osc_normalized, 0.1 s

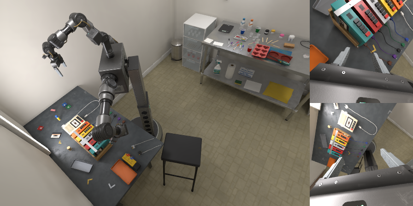R 455 42 657, 0 0 -100, 0 -100 0, 110. L 160 452 189, 52 -22 -82, -16 -97 15, 68. Base. Camera -288 1184 1511, 2 -62 -78, -99 8 -10

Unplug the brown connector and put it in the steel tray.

[0.000, 0.000, 0.000, 0.000, 0.000, 0.000, -1.00, -0.010, -0.051, -0.061, 0.028, -0.033, 0.102, -0.01, 0.000, 0.000, 0.000]
